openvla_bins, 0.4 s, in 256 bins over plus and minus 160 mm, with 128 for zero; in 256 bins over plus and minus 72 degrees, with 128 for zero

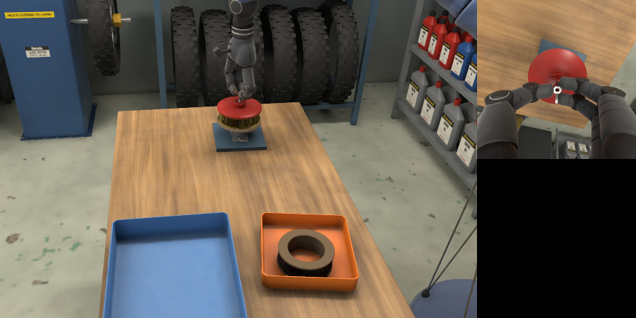R 6 -186 1434, -3 83 56, -38 -53 76, 5, tips 0 -16 158, 15 12 160, -15 11 160. Camera 805, 3 -82 -56

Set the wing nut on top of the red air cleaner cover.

128 133 132 128 128 128 0 128 127 129 128 128 128 128 128 128
